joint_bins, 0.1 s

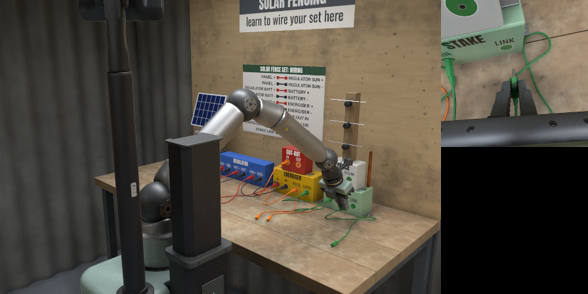R joints 96 45 -15 86 35 24 -36, -136 -678 62, -7 -48 -87, -99 12 1, 12. Torso joints 486. Base. Camera -844 588 630, 71 -66 -24, -68 -73 -1

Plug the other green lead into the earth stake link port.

131 132 132 122 128 130 122 0 128 128 128 128
